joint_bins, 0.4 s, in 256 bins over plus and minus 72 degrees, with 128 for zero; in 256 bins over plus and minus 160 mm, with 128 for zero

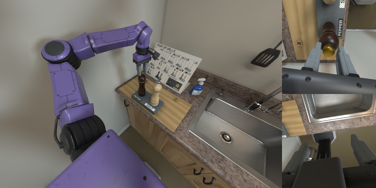R joints 143 0 18 27 57 -159 78, 552 -199 487, 0 0 -100, 0 -100 0, 94. L joints 149 60 41 97 79 114 -114, 484 369 254, 0 0 -100, -98 20 0, 34. Torso joints 805. Base. Head 41 49. Camera 109 52 604, 50 43 -75, 66 -75 0

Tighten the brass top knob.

128 128 128 128 128 128 128 255 125 129 132 128 125 130 213 93 128 128 128 128 128 128
